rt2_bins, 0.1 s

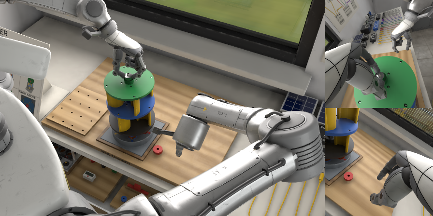R 539 104 139, -10 15 -98, 83 56 0, 23, tips 14 24 134, 16 78 136, 7 46 80, -11 43 71. L 504 329 282, -17 -19 -97, -74 67 0, 8, tips 17 -33 122, 18 -67 123, 7 -48 69, -11 -47 61. Camera 39 -471 1086, 42 56 -72, 80 -60 0

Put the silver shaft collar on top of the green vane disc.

0 128 128 128 128 128 128 200 128 128 128 128 128 128 128 128 128 128 128 128 128 128 128 128 128 128 188 126 140 133 127 114 132 128 128 130 128 129 130
